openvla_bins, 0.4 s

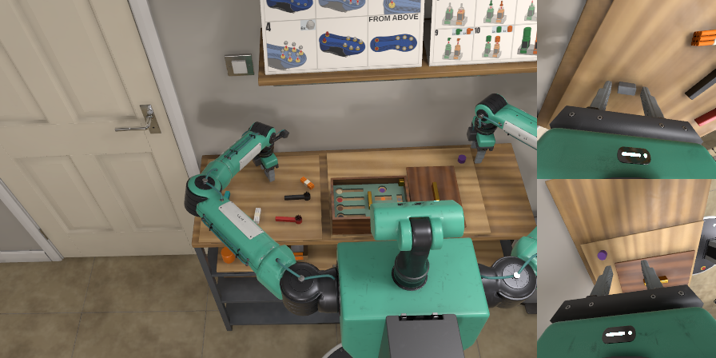R 685 -87 1837, 9 59 80, -3 80 -60, 53. L -3 -25 2019, 9 59 80, 45 69 -56, 54. Base. Camera 1637, -9 -59 -80

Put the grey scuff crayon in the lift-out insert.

128 128 128 128 128 128 123 128 128 128 128 128 128 47 128 128 128
